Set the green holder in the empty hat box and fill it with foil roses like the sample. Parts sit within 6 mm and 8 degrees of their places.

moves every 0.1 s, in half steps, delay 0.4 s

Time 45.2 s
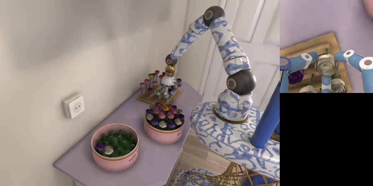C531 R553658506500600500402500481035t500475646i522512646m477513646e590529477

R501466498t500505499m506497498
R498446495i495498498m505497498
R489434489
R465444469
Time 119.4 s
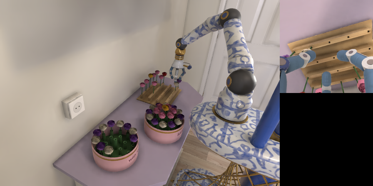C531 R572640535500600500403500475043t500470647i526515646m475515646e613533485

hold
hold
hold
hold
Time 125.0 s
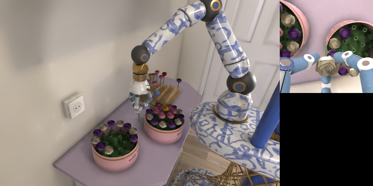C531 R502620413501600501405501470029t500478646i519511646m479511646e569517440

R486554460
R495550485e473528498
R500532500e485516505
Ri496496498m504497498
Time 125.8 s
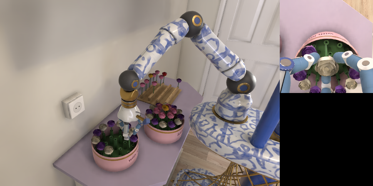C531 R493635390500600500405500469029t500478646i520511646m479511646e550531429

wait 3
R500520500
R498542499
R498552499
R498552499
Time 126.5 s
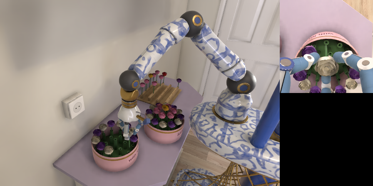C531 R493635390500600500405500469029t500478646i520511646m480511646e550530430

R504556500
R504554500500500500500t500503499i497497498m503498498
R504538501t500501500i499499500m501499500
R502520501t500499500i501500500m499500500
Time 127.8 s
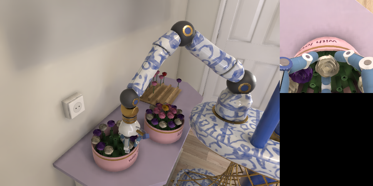C531 R493654390500600500405500469035t500475647i522512646m477513646e543539427

R529444552
R538452578500504500500
R546464591501510498500e558456553
R551476600501510498500
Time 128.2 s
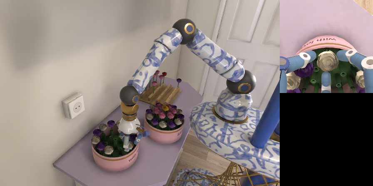C531 R493649391500600500405500469043t500471647i526514646m474515646e545536428

R552484602501510498500
R552488602501510498500
R552490602501512498500
R553492605500512500500
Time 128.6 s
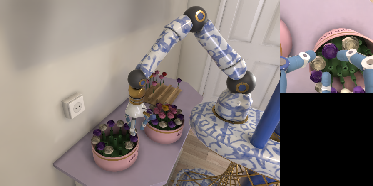C531 R501639405499600500404499472044t500470647i526514646m474515646e556526437

R553494605500510500500
R554496603501510498500
R552498602501510498500
R551500604501510498500e545494533
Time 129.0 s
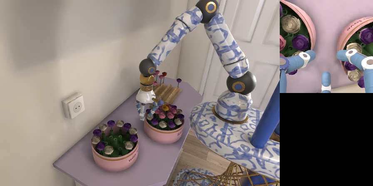C531 R513636426500600500402500479044t500470647i526514646m474515646e569519445

R551500604501510498500e545496533
R551502604502510501500e542498530
R552504602502510501500
R554504603501510498500
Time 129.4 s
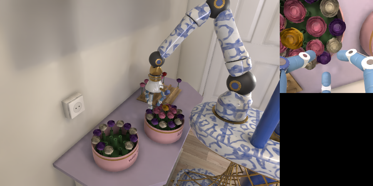C531 R524635448500600500401500487044t500470647i526514646m474515646e581515451

R554504603501512498500
R552506602503512499500
R554506603503510499500
R554506603502510501500
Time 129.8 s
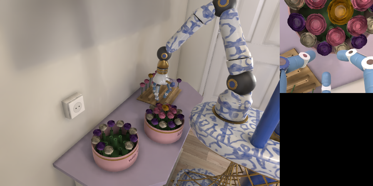C531 R535636470499600500400499494044t500470647i526514646m474515646e590515458

R554508603500510500500
R552510602501510498500e532528543
R552510602503510499500
R552510602502510501500
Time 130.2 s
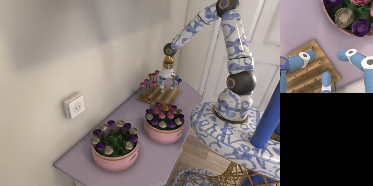C531 R547637491500600500400500502044t500470647i526514646m474515646e597517465

R554512603502510501500
R554514603503512499500
R553514600503512499500
R553516600503510499500
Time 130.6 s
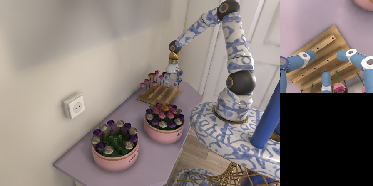C531 R558639513500600499400500509044t500470647i526514646m474515646e604523474

R551518600502510501500
R551522600502508501500
R549524595503506499500
R538526578503504499500e511564539
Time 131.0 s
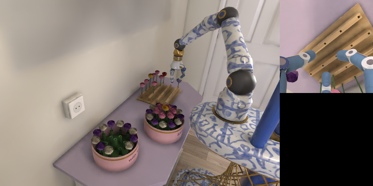C531 R570641534500600499402500517044t500470647i526515646m474515646e609531483

R526526553
R513518527
hold
R497500501
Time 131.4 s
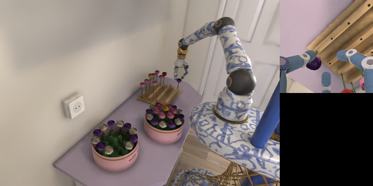C531 R580645553500600499403500522044t500470647i526514646m474515646e613544492

hold
R500502500
R501514498
R501526498
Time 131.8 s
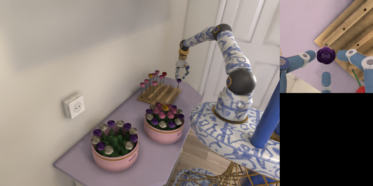C531 R585650562500600500403500524044t500470647i526515646m474515646e614551496

R500532500
R500530500t500503500i498499500m502499500
R500520500t500505500i496498500m506496500
R500512500t500505500i496498500m508496500
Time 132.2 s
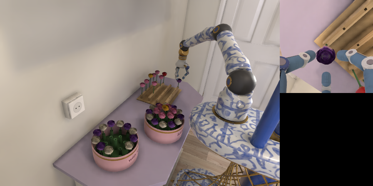C531 R585651562500600500403500524044t500470647i526514646m474515646e614551496

Rt500505500i496498500m504498500
Rt500505500i496498500m504498500
Rt500501500i499500500m501499500
Rt500504498i495497498m506497498
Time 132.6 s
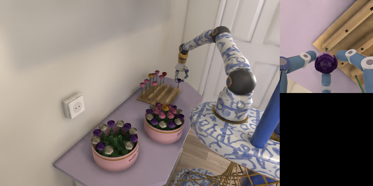C531 R585657562500600500403500524040t500472647i525514646m476514646e613555498

R500498500i494496497m506496497
R500484500t500506498i493496497m507496497
R501464498
R499442497m506497498
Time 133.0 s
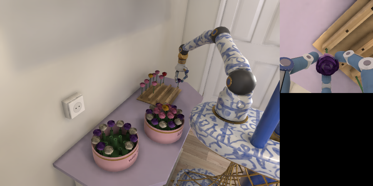C531 R585657562500600500403500524033t500476647i522513647m480512647e613555498

R497428492
R482430469t500504499i495497499
R469440443t500503499i496497499m505497498
R456450422
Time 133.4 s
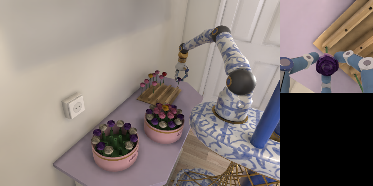C531 R585654562500600500403500524031t500477646i521512646m481511646e613553497

R449458411i495497498
R447464406497498501500t500504499m506497498e491442453
R448468404i494497498
R448474404t500504498
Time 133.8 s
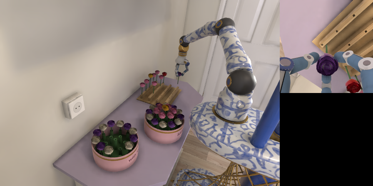C531 R581640556500600501403500524030t500477647i521512647m481511646e613541491

R444476402498498499500
R444478402
R446478403
R447480401497498501500
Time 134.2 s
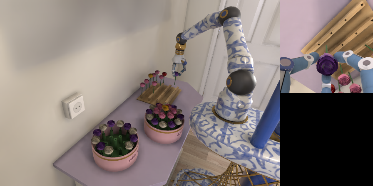C531 R571632537500600501403500523030t500477647i521512646m481511646e611528480

R445480401
R445482401e481476460
R444484402e482480463
R446486403498498499500
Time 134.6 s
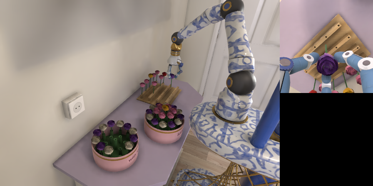C531 R560628519501600501402500522030t500477646i521512646m481511646e605519469

R446486403
R445486401497498501500
R447488401t500502499i496498498m505498498
R447490401
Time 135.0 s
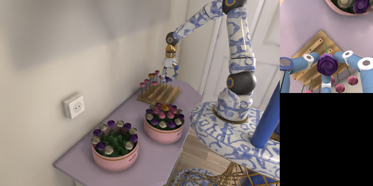C531 R547624496500600501402500521029t500478646i520512646m481511646e601513459

R445490401498498499500t500503499i495498498m506497498
R445490401i496498499m505498499
R446492403e470504488
R448494402499498502500
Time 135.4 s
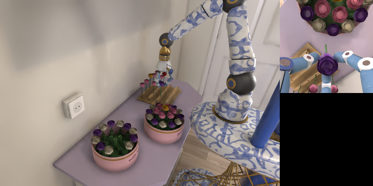C531 R536621476500600501402500520029t500477646i520512646m481511646e596510451

R447494401t500502500m505498498
R447496401497498501500
R447498401
R446500403498498499500
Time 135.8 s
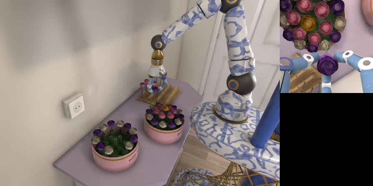C531 R524619455501600501402501519030t500477646i521512646m481511647e589510446

R447500401
R447502401e441528481
R447506401499498502500e440530478
R448508402e438534471
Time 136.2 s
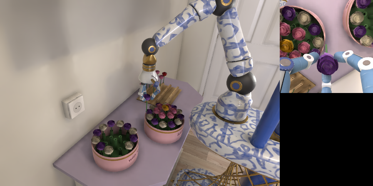C531 R512618434500600500402500518030t500477647i521512647m482511646e580512443

R447512401t500504499i494498498m505497498
R448518404499498502500
R449526407
R455538418
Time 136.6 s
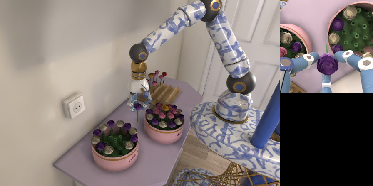C531 R502619416501600500402501517030t500477647i521512647m482511646e567518439

R465550432i494497497
R477554461
R491550486
R498530499
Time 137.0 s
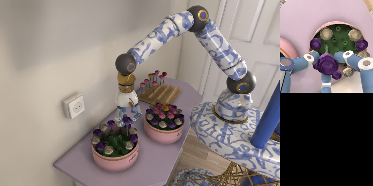C531 R489623393501600500401501516029t500478647i521512647m481511646e553527430

R502512501
R501500503500500500500i495497498m506498497
R499498502
hold
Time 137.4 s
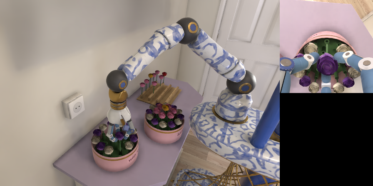C531 R484633384500600500401500516029t500478647i520512646m481510646e545536423

R500504500
R500520504
R500538506
R500548504
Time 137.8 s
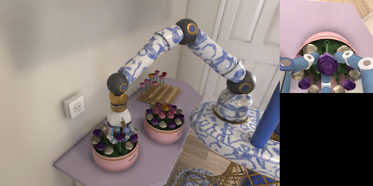C531 R484635384500600500401500516029t500478647i520512646m482510646e544537423

R500552500i496498499m505499499e482526502
R501554496t500502499i497498499e481530499
R500554494m503499499e483528495
R501538496t500501500i499499500m501499500e488520493
